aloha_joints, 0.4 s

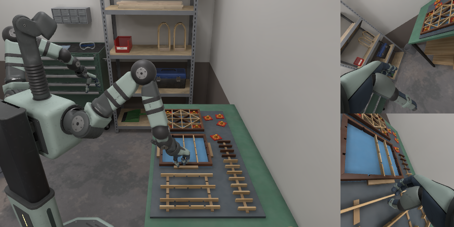R joints 148 30 -61 129 -39 21 -41, 315 -496 92, 0 -2 -100, 92 -40 1, 16, tips 12 25 104, 20 54 105, 5 54 105, -8 34 55. L joints 161 24 27 124 35 -4 -6, 482 183 254, 0 0 -100, -100 0 0, 81, tips 13 10 103, 18 -89 104, 3 -89 105, -11 -90 102. Torso joints 710. Base. Camera -469 -877 834, 76 43 -48, 49 -87 1
[2.809, 0.413, 0.471, 2.158, 0.616, -0.072, -0.104, 1.00, 0.013, 0.010, 0.103, 0.018, -0.089, 0.104, 0.003, -0.089, 0.105, -0.011, -0.090, 0.102, 2.578, 0.530, -1.073, 2.257, -0.678, 0.359, -0.714, 0.20, 0.012, 0.025, 0.104, 0.020, 0.054, 0.105, 0.005, 0.054, 0.105, -0.008, 0.034, 0.055, 0.710, 0.000, 0.000, 0.000]

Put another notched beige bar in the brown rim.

[2.807, 0.412, 0.471, 2.157, 0.616, -0.072, -0.105, 1.00, 0.013, 0.010, 0.103, 0.018, -0.089, 0.104, 0.003, -0.089, 0.105, -0.011, -0.090, 0.102, 2.656, 0.737, -1.330, 2.073, -0.928, 0.031, -1.136, 0.20, 0.012, 0.024, 0.104, 0.020, 0.054, 0.105, 0.005, 0.054, 0.105, -0.008, 0.034, 0.054, 0.710, 0.000, 0.000, 0.000]
